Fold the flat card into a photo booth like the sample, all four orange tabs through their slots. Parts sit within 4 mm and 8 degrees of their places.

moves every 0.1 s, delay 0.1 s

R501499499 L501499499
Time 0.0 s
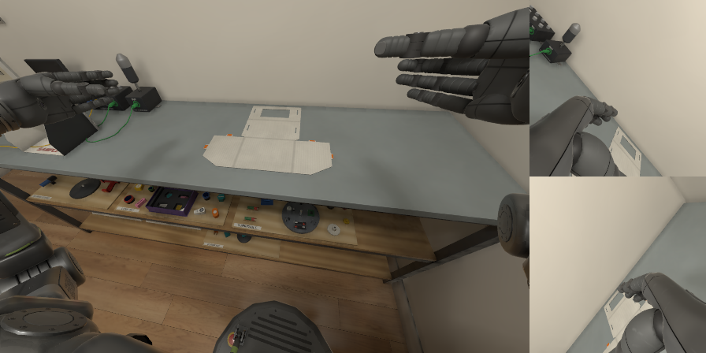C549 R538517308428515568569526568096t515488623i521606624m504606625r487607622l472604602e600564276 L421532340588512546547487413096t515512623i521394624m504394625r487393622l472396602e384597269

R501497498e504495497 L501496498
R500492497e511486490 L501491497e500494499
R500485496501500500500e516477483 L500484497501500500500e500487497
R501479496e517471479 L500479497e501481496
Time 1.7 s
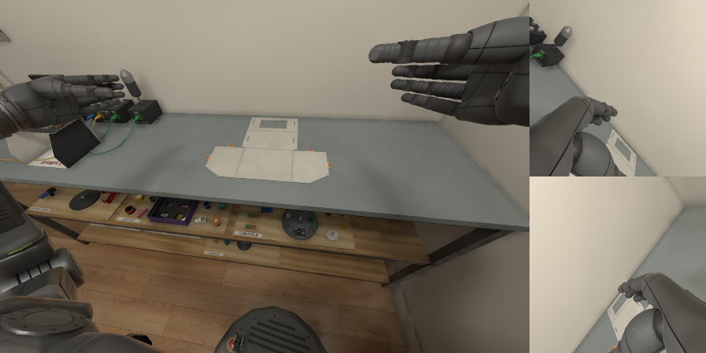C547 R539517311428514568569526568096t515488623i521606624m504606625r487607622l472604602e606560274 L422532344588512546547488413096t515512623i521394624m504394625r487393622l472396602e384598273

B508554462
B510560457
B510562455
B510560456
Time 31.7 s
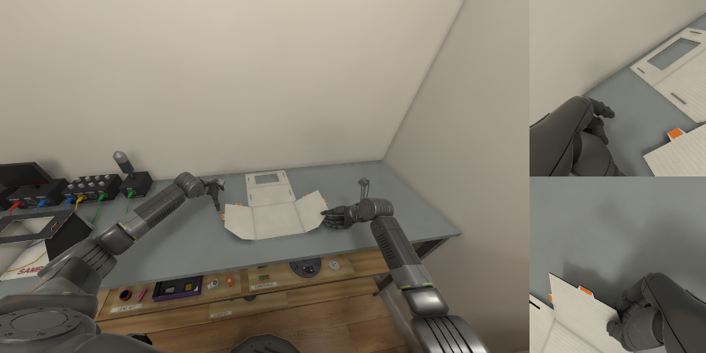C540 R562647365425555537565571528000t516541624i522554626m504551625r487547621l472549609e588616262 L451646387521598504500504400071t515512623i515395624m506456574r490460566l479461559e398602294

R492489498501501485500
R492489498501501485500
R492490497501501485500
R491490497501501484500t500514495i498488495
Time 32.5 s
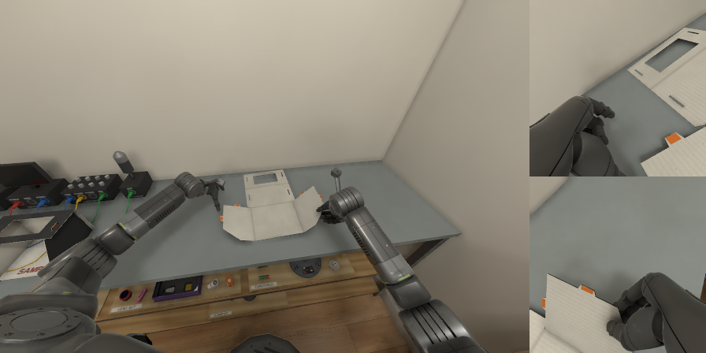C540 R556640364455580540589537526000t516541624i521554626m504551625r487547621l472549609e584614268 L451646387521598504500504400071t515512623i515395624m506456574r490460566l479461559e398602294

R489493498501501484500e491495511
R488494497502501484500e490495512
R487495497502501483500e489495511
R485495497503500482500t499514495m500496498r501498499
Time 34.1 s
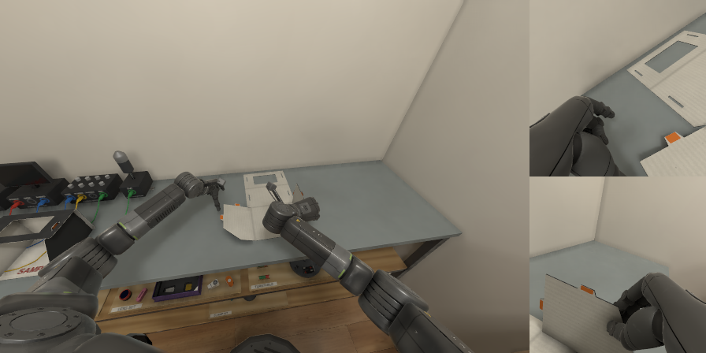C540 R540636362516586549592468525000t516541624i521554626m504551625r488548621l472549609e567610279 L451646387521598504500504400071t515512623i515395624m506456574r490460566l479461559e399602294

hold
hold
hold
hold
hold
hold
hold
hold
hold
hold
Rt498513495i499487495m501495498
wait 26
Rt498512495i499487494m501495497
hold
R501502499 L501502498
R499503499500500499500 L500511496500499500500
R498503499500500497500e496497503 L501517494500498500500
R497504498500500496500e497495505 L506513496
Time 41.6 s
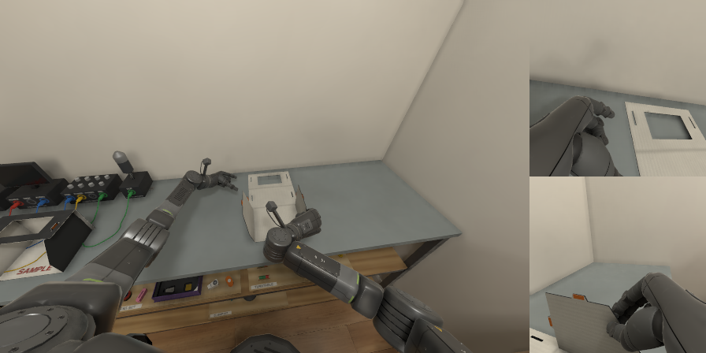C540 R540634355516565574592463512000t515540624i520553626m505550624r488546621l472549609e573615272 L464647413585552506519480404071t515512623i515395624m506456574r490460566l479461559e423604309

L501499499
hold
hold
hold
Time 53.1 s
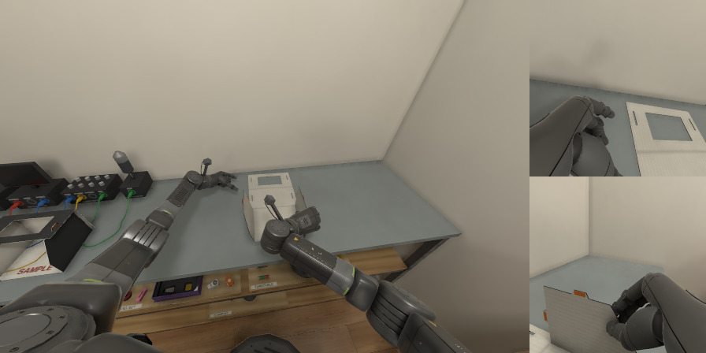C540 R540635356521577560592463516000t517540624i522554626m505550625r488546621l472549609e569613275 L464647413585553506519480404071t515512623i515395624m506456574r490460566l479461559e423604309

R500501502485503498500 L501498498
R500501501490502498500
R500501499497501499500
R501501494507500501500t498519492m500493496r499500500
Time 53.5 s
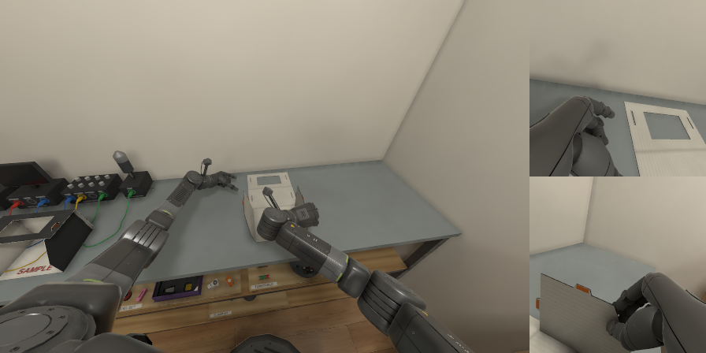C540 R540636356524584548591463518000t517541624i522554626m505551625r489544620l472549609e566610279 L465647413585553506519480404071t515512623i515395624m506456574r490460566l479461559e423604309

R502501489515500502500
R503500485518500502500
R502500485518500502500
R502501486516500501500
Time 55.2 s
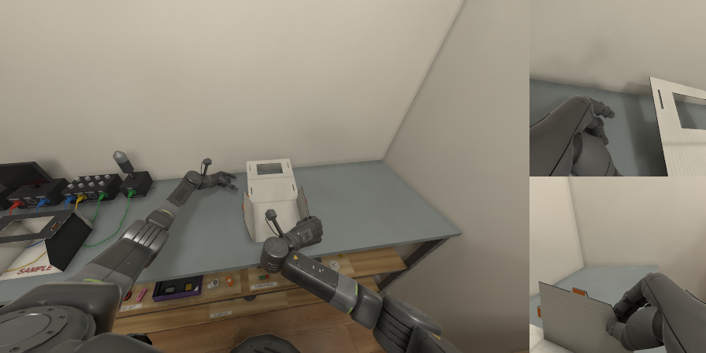C540 R541634349522561577593463503000t517541624i517553625m504551625r488544619l472549609e572618269 L464647413585553506519480404071t515512623i515395624m506456574r490460566l479461559e423604309

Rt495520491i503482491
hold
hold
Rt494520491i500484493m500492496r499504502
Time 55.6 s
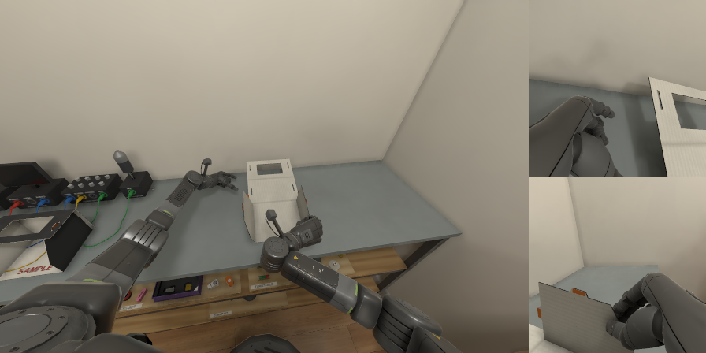C540 R541634349522560577593463503000t517541624i520553625m504550625r488545620l472549609e572618269 L464647413585553506519480404071t515512623i515395624m506456574r490460566l479461559e423604309

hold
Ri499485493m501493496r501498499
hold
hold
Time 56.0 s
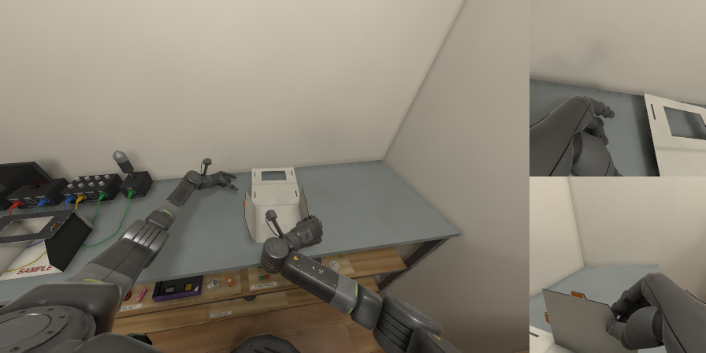C540 R541635348522560577593463503000t517541624i521553626m505550624r488547621l472549609e572618269 L464647413585553506519480404071t515512623i515395624m506456574r490460566l479461559e423604309

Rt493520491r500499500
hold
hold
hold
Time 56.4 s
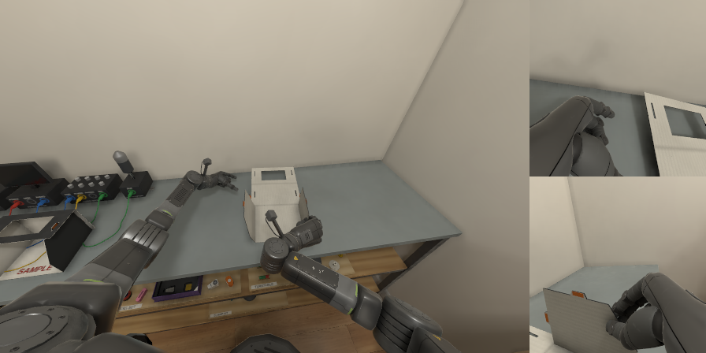C540 R540635349521560577593463503000t517541624i520553626m505550624r488547621l472549609e572618269 L464647413585553506519480404071t515512623i515395624m506456574r490460566l479461559e423604309

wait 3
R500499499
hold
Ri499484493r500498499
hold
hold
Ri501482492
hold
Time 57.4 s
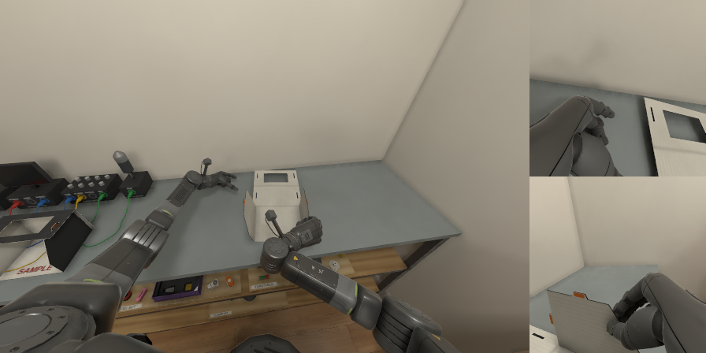C540 R540635349521560577593463503000t516541624i518554625m505550624r487546621l472549609e572618269 L464647413585553506519480404071t515512623i515395624m506456574r490460566l479461559e423604309

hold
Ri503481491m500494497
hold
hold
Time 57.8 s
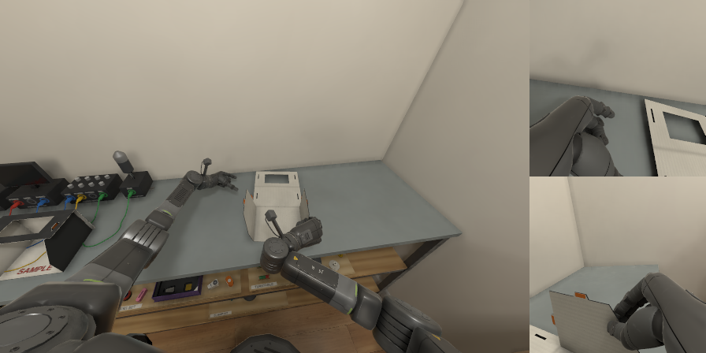C540 R540635349521560577593463503000t515541624i520553626m505550624r487546621l472549609e572618269 L464647413585553506519480404071t515512623i515395624m506456574r490460566l479461559e423604309

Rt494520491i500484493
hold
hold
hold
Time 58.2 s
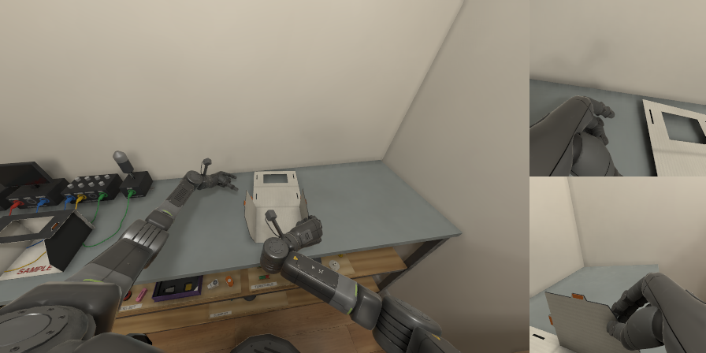C540 R540635349522560577593463503000t516541624i521553626m505550624r487546621l472549609e572618269 L464647413585553506519480404071t515512623i515395624m506456574r490460566l479461559e423604309

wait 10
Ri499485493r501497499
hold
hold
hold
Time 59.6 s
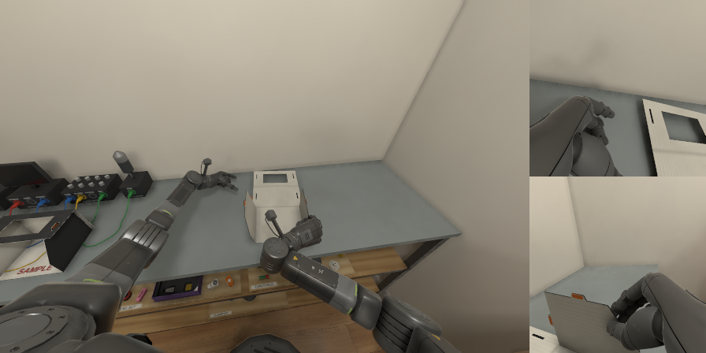C540 R540635349521560577593463503000t516540624i522553626m505550624r488546621l472549609e572618269 L464647413585553506519480404071t515512623i515395624m506456574r490460566l479461559e423604309

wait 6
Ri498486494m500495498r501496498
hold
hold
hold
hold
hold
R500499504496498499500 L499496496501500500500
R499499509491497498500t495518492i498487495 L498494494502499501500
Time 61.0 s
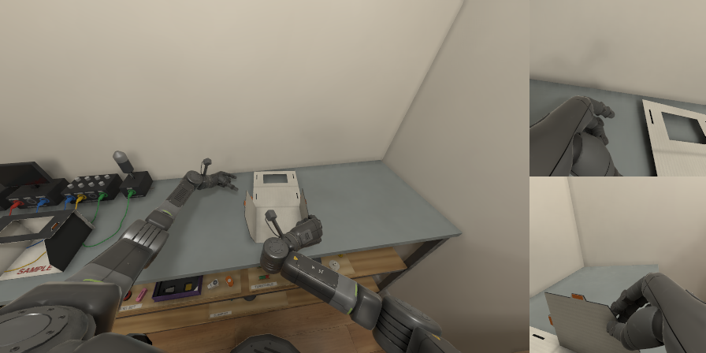C540 R540635349521560577593463503000t516540624i523554626m505550625r488546621l472549609e572618269 L464647413585553506519480404071t515512623i515395624m506456574r490460566l479461559e423605309

R499498511489497498500t495517493i498488495m500496498r501497498 L496492492503498501500
R498498511489497498500t495516493 L497492492
R498498511489497498500t495515493m500497498 L497492492503499500500
R498498511489497498500t495515494i498489495r500497498 L497492492503499500500
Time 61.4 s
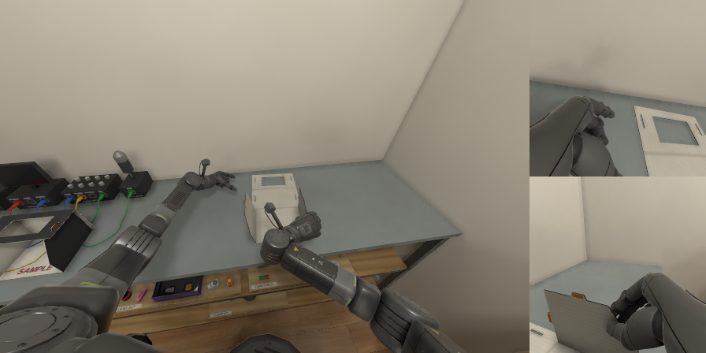C540 R540635353520571568592462513000t516540624i522553626m505550625r488546621l472549609e571615273 L463644411584553509521483404071t515512623i515395624m506456574r490460566l479461559e418607304

R498498511489497498500i498490496r500498499 L497493492503499501500
R498499512488497498500t496515494 L498492492502499500500
R498499512488497499500 L499494494501499500500
R499499511489497499500 L500497497
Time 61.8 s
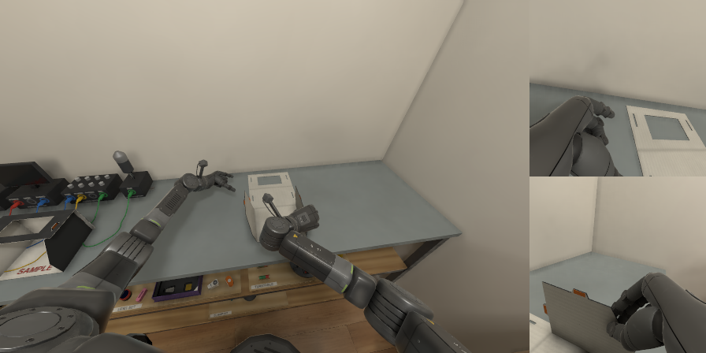C540 R538635358520580556590462522000t515540624i522553625m505550625r488545620l472549609e568612277 L462642408584553512523487404071t515512623i515395624m506456574r490460566l479461559e414608301

R500500506493498499500
R500501502
Rt497513495r500501501
hold
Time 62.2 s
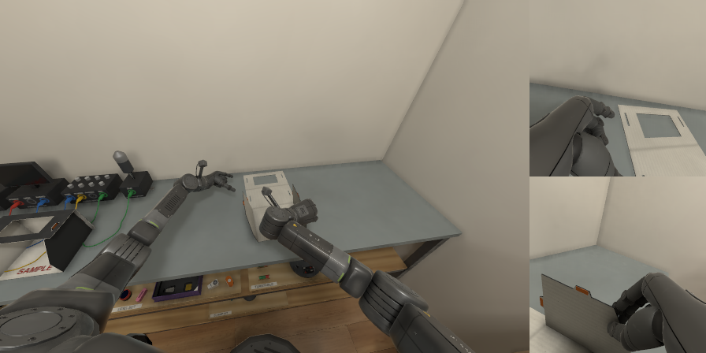C540 R538636360519584550589464527000t515540624i522553626m504551625r488545621l472549609e567610278 L462642408584553513523487404071t515512623i515395624m506456574r490460566l479461559e414608301

hold
hold
Rr500499499
hold
hold
hold
Rt498513495r500501501
hold
hold
hold
hold
hold
hold
hold
Rr500499500
hold
hold
hold
hold
hold
Rt499513495r500500499
hold
hold
Rr500501501
hold
hold
hold
hold
hold
hold
hold
hold
hold
hold
Rt500513496
hold
Rr500499499
hold
Rt500513495r500501500
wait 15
R508501500t500515494i498488495m500495497
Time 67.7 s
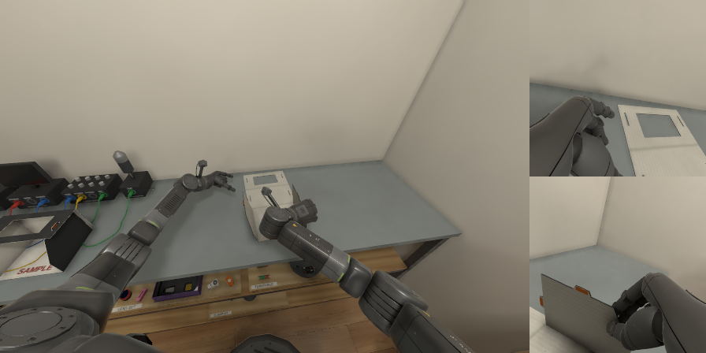C540 R538636360519584550589464527000t516540624i522553626m504551625r488545620l472549609e567610278 L462642408584553513523487404071t515512623i515395624m506456574r490460566l479461559e414608301

R514501501501501500500t501520492i498485494m500494497
R514501497507501501500t501520491i499485493
R508501490514501503500i500484493m500493497
R504501485518500504500e516512484
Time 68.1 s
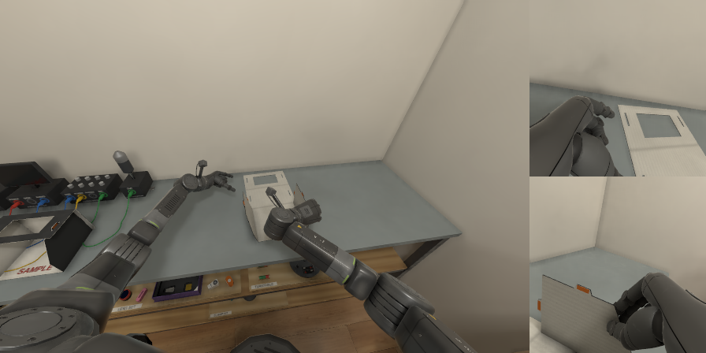C540 R542636359518580557590463523000t517541624i523554626m504551625r488545620l472549609e571612275 L462642408584553513523487404071t515512623i515395624m506456574r490460566l479461559e414608301

R503499484519500504500
R504499485517500503500
R504499486515500503500
R503499487512500502500t498520491r500498499
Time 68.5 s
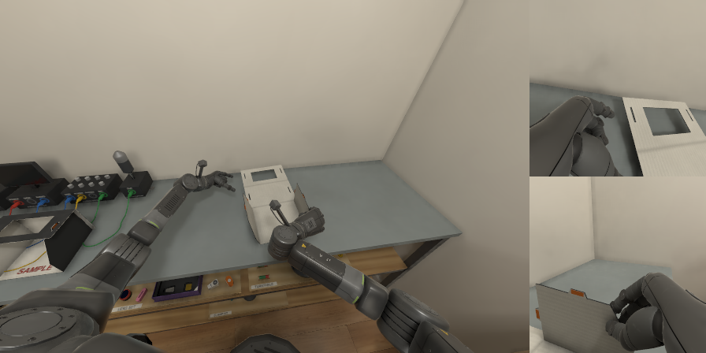C540 R543635355515566574592463515000t517541624i525553626m503550625r488546621l472549609e576616270 L462642408584553513523487404071t515512623i515395624m506456574r490460566l479461559e414608301

R503500487511500502500
R502500489509500502500
R503500491507500501500
R502499494
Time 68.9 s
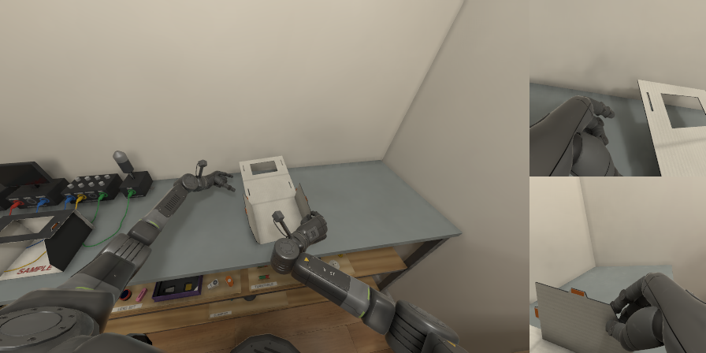C540 R543634351513557581592463511000t517541624i525553626m503550625r488545620l472549609e578618266 L462642408584553513523487404071t515512623i515395624m506456574r490460566l479461559e414608301

Rt497520492i495483492m501493496
hold
hold
R500499499
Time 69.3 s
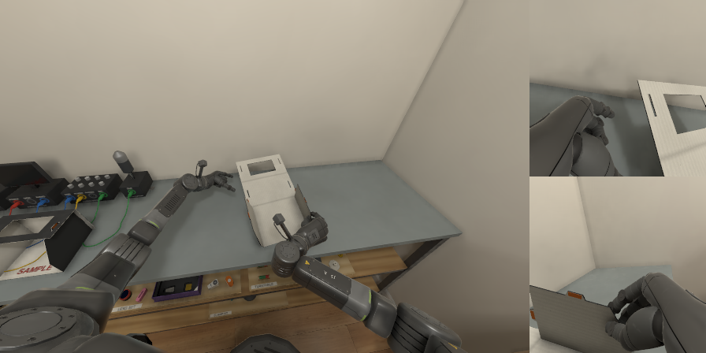C540 R544634351514556581592463510000t517539624i527551625m503550625r488545620l472549609e579619265 L462642408584553513523487404071t515512623i515395624m506456574r490460566l479461559e414608301

hold
hold
Rt498523490i492485492r501497499
hold
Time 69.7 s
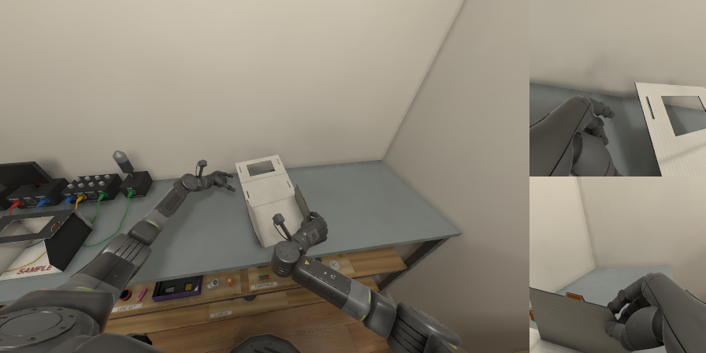C540 R543634351514556581592463510000t517539624i526551625m503550625r488545620l472549609e578619265 L462642408584553513523487404071t515512623i515395624m506456574r490460566l479461559e414608301

hold
Rt498522491i495484493m502492495
hold
hold
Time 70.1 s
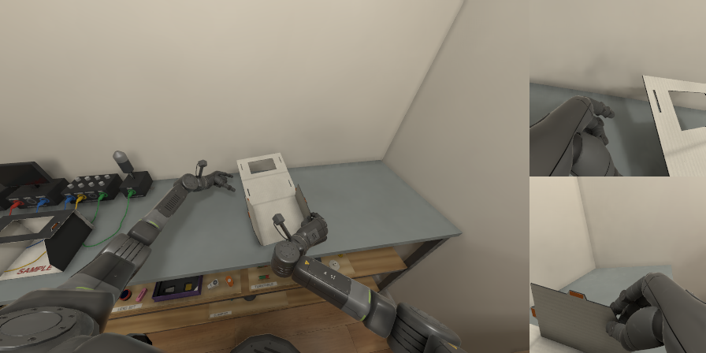C540 R543634351514556581592463510000t516539624i525551625m505550625r488545620l472549609e578619265 L462642408584553513523487404071t515512623i515395624m506456574r490460566l479461559e414608301

Ri494483491m500493496
hold
hold
Ri497486493
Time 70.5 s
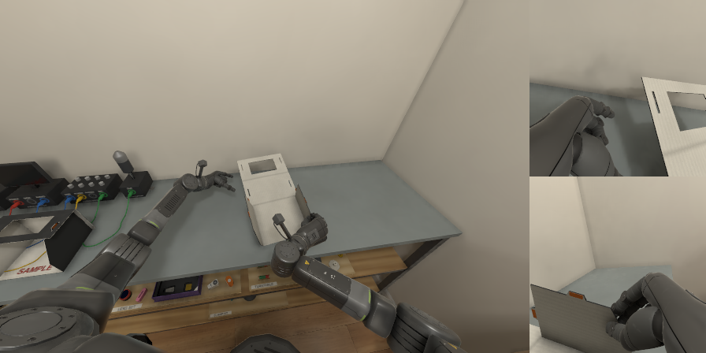C540 R543634351514556581592463510000t516539624i521551625m504550625r488545620l472549609e578619265 L462642408584553513523487404071t515512623i515395624m506456574r490460566l479461559e414608301

hold
Ri500488495m501492496r501497498
Ri503490496
hold
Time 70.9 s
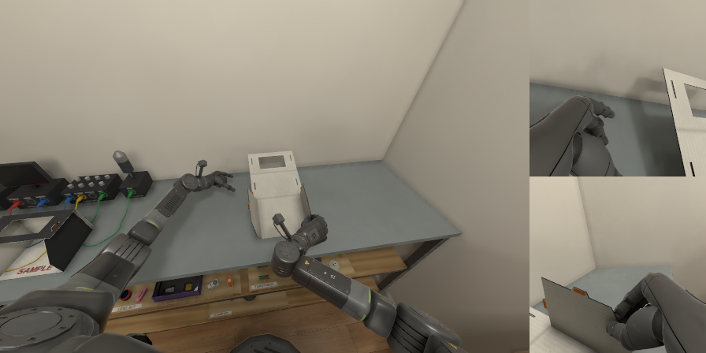C540 R543634351514556581592463510000t516540624i519552625m504550625r489543619l472549609e578619265 L462642408584553513523487404071t515512623i515395624m506456574r490460566l479461559e414608301

Rt497521491i501487494r500501500
hold
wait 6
Rt496521491i501486494r499502501
hold
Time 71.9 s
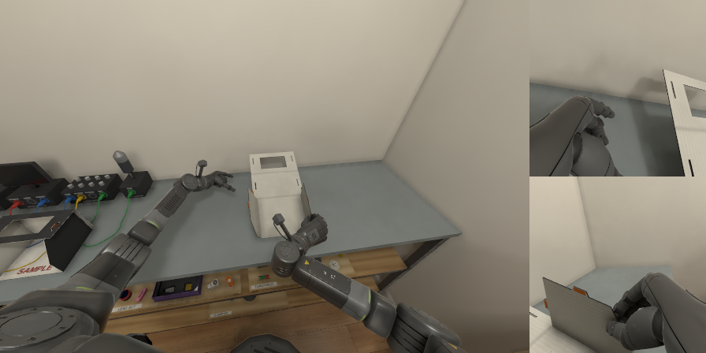C540 R543634351514556582592463510000t517540624i520553625m504550625r489544619l472549609e578619265 L462642408584553513523487404071t515512623i515395624m506456574r490460566l479461559e414608301

hold
Rt495521491i498485494r500499500
hold
hold
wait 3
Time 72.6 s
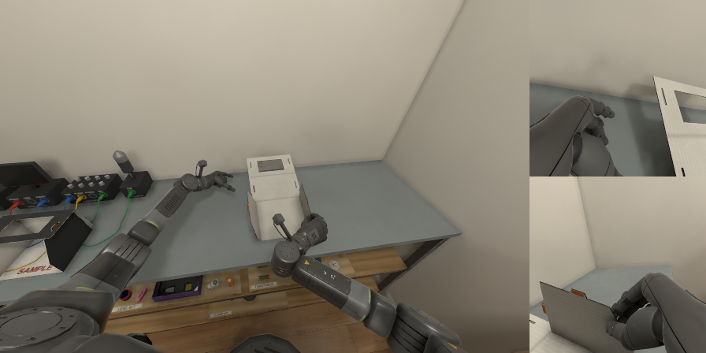C540 R543634351514556582592463510000t516540624i521552626m504550625r488544620l472549609e578619265 L462642408584553513523487404071t515512623i515395624m506456574r490460566l479461559e414608301

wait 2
L518497503498501499500
L535497508496502498500
L544496510494503497500
Rt494522490 L539497509494503498500
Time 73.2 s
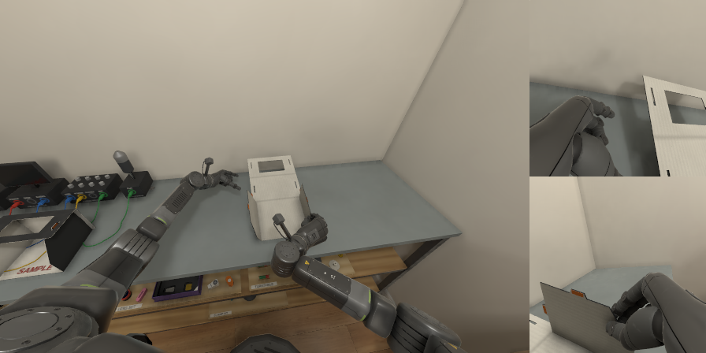C540 R544634351514556581592463510000t516540624i521552626m504550625r488544620l472549609e579619265 L472641411585552508520482404071t515512623i515395624m506456574r490460566l479461559e421607306

L535497507
L531498505
L525499503502500501500
L519499502503500501500
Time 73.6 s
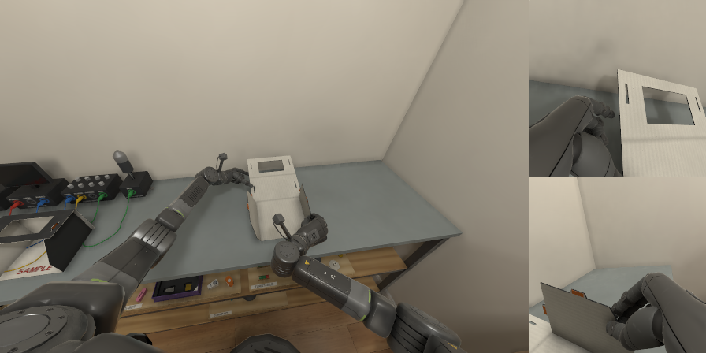C540 R543634351514556581592463510000t516540624i521552626m504550625r488544620l472549609e578619265 L484641413586551505518479404071t515512623i515395624m506456574r490460566l479461559e429605310

R502499503494499501500 L511500500506500502500
R503499508488499502500e501492509 L505500499509500502500
R505499512484499503500 L500504499512500503500
R504500513483499503500 L500507500512500503500
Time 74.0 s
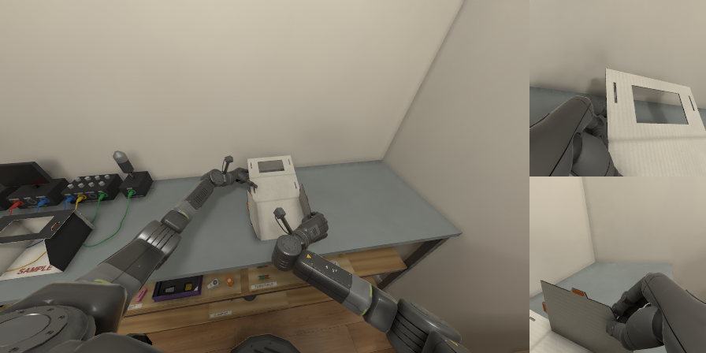C540 R544635353511567574593467516000t516540624i521552626m504550625r488544620l472549609e578616268 L487642414584553511519490402072t515512623i515395624m506456574r490460566l479461559e430608309

R505501513483499503500 L500509500512500502500
R504502513483500502500 L501510500511500502500
R505503512483500502500 L500513500511500502500
R504504511484500502500 L500513501511500503500
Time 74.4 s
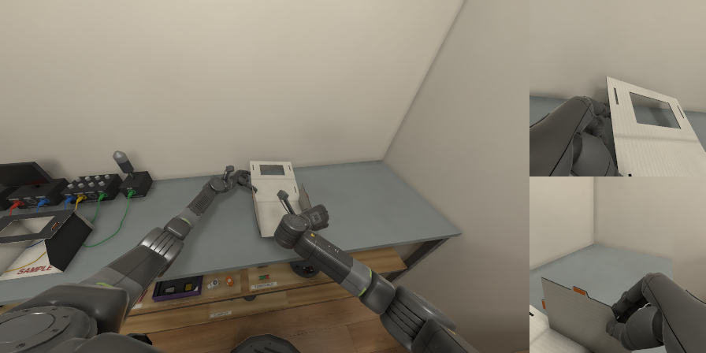C540 R545635358508582557594475523000t516540624i521552626m504550625r488544620l472549609e576613273 L487646415583553519519506402072t516512623i515395624m506456574r490460566l479461559e433611306

R503503506489500502500 L500510500507500502500i501500500
hold
hold
Lt498500500
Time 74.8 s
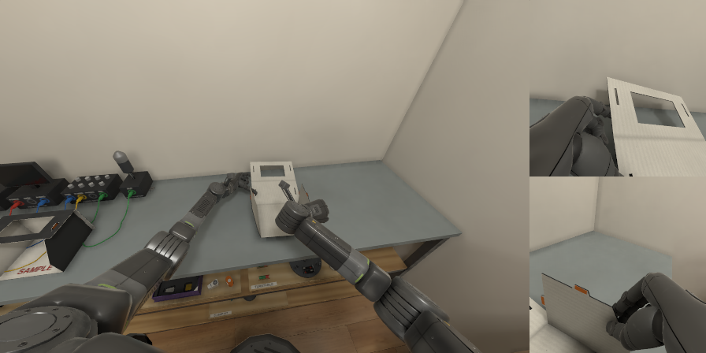C540 R546636360507587549595479525000t516540624i521552626m504550625r488544620l472549609e574611275 L486649415582553522519512402072t516512623i515395623m506456574r490460566l479461559e436613306

Li501501500
R501503499t494519492i499486494r500501501 L501495497504500501500i501502501
R501504499t494517492i499487494 L502489494510501502500i502503501
R501505499t494517493i499488495m500494496 L502486492513501503500i502504501
Rt494516493 L502490494i501505501
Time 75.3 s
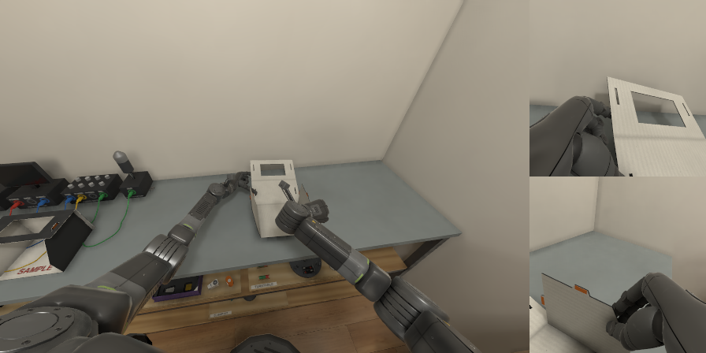C540 R546636360507587549595479525000t516540624i522553626m504550625r488545621l472549609e574611276 L487646414581552527518522404071t516512623i516397624m506456574r490460566l479461559e435615303

Rt494515494 L501496497504500501500t498499499i501505501
Ri498488495 Li500505501
Li500505502
Rt494514494 Li501505502
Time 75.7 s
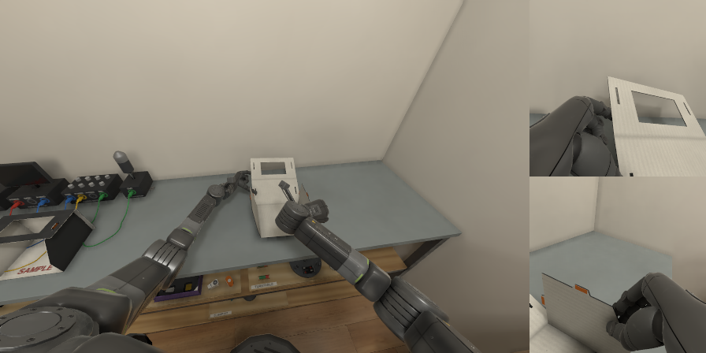C540 R546636360507587549595479525000t516541624i520553626m504550625r488545621l472549609e574611276 L487646414580552529518525405068t515512622i515401625m506456574r490460566l479461559e435616302

Lt498497501i501506502
Ri500489496 Lt498496501
Lt499495502
hold
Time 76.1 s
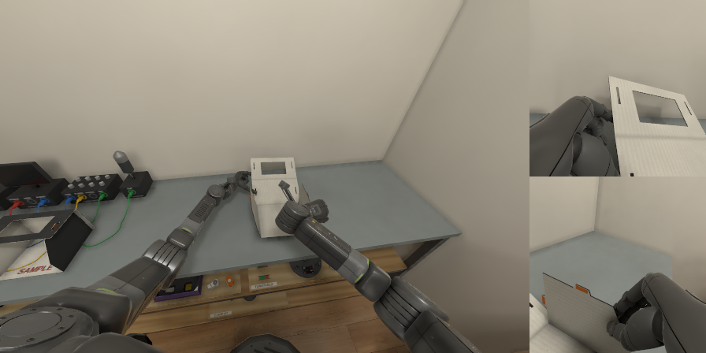C540 R546636360507587549594479525000t516541624i520553626m504550625r488545621l472549609e574611276 L487646414580552529518525405064t515510623i516405626m506456574r490460566l479461559e435616302

Lt498498500
Lt498498500i501501500
L501498499i501500500
Li500499500
hold
Li500499500
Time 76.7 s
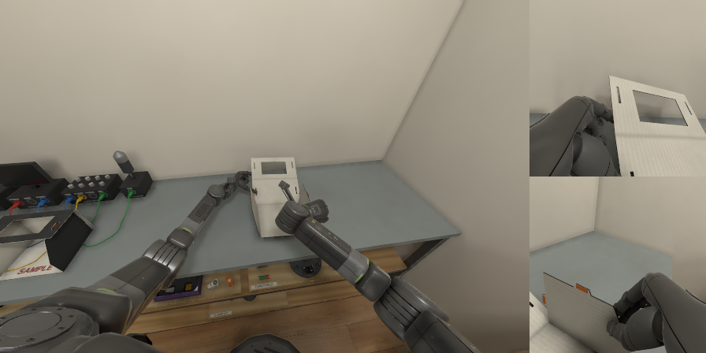C540 R546636360507587549594479525000t516541624i520553626m504550625r488545621l472549609e574611276 L487646414580552529517525405064t515509623i515403626m506456574r490460566l479461559e435616302

hold
Li501499500
hold
Li501498499
hold
Li501498499
hold
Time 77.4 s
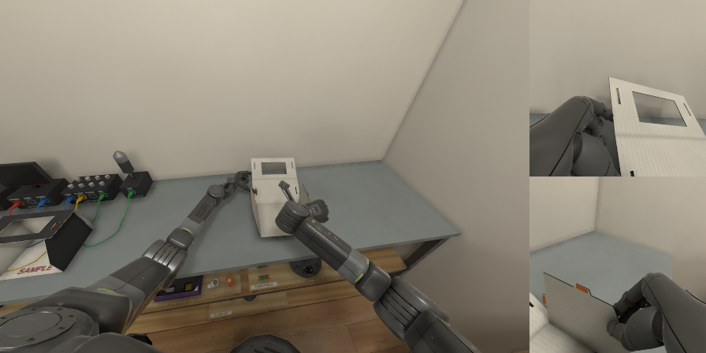C540 R546636360507587549594479525000t516541624i520553626m504550625r488545621l472549609e574611276 L487646414580552529518525405064t515508623i516401625m506456574r490460566l479461559e435616302

hold
Lt499500500i500501501
Li500502501
Li500503501
hold
hold
hold
Li501501500
Rt495513495i500488495m501494497
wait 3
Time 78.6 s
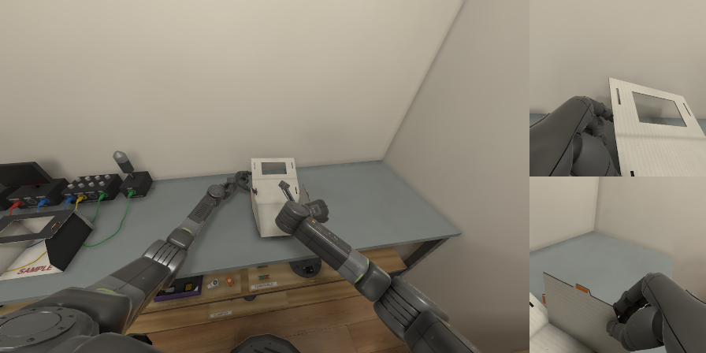C540 R546636360507587549595479525000t516541624i521553626m504550625r488545621l472549609e574611276 L487646414580552529518525405064t515508623i516402626m506456574r490460566l479461559e435616302

Li501502501
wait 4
Lt500499500
Ri499488495m501495498r500499499
Li501501500
hold
Rm500496498r500501501 Lt499500500
hold
Li500501500
hold
hold
hold
Li500501501
Rr500499499 Li500502501
hold
